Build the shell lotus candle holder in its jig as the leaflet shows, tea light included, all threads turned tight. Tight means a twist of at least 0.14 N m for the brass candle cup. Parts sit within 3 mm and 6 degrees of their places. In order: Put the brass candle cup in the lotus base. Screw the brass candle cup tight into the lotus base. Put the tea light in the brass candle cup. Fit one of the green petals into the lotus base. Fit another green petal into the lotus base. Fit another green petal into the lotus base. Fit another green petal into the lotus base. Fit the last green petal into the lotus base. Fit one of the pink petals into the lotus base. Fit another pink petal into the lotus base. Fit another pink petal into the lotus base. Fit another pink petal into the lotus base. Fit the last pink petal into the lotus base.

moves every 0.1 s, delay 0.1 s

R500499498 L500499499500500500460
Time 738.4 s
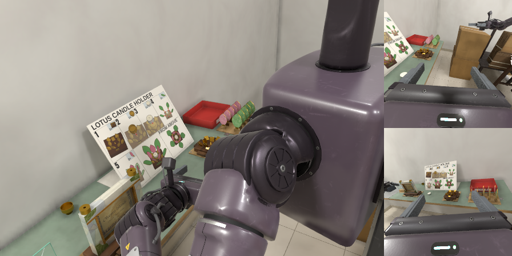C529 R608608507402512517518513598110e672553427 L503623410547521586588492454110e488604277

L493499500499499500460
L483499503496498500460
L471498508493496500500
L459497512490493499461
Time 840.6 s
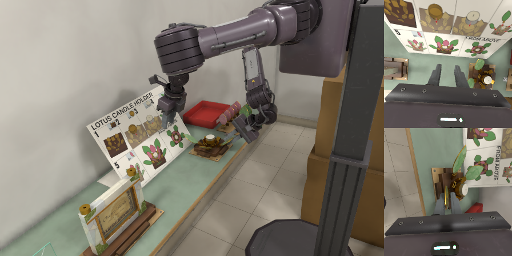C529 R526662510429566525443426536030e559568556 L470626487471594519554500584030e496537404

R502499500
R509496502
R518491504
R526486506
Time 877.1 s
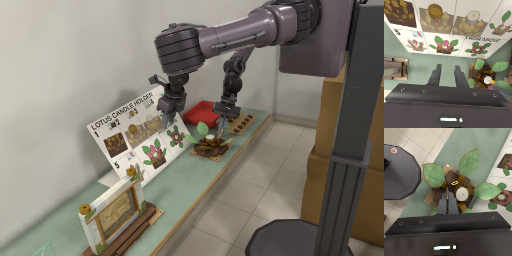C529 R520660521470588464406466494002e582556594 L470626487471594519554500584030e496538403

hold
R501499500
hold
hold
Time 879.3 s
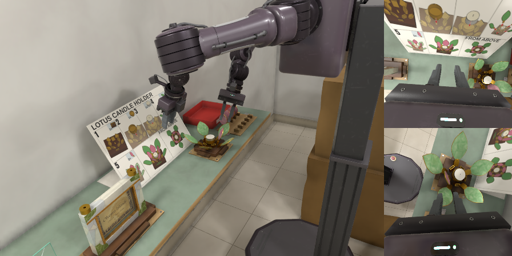C529 R527650536466590472408474529024e597550604 L470626487471594519554500584030e496538403

R511498529498529493500
R510498529498530494500
R510498529497530494500
R510498530497529495500
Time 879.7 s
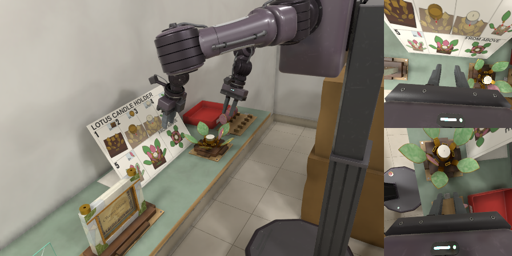C529 R531649549465593484428485568024e606550606 L470626487471594519554500584030e496538403

R511499530497529496500
R511499529497530497500e515498503
R510500529497530498500e513498502
R509500529497530500500e515499502
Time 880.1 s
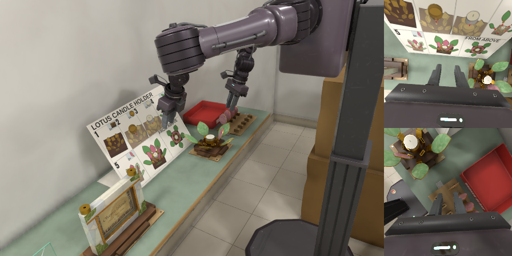C529 R535649563466594495465492593024e613549608 L470626487471594519554500584030e496537403

R510501529498530500500
R510501529498530500500
R510501529498530501500
R510501529498530501500
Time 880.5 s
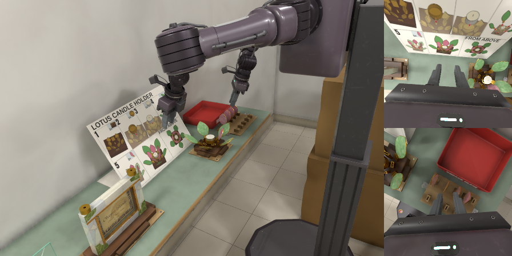C529 R539649576467594507510496599024e620549608 L470626487471594519554500584030e496538403

R510502528498529501500
R509504524498525501500
R506507516499517501500
R504507509499510501500
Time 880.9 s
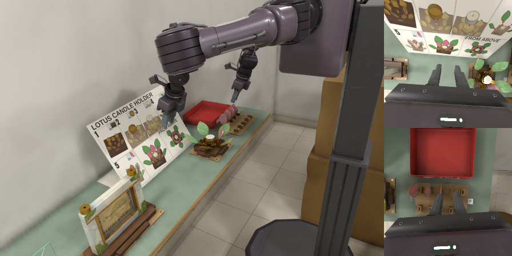C529 R543651587470594517548500588024e623550608 L470626487471594519554500584030e496538403

R502504503
R501501500500501500500
hold
R501499499
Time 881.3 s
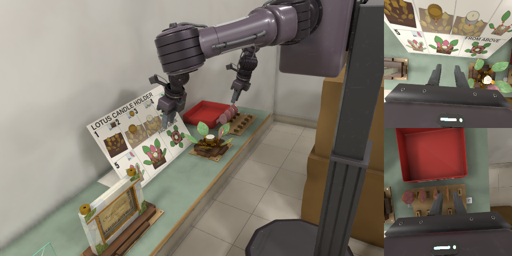C529 R543653589471594518553500585024e623551608 L470626487471594519554500584030e496538403

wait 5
R501500499
hold
hold
R501499499
R501500499
R500506499
R500514499
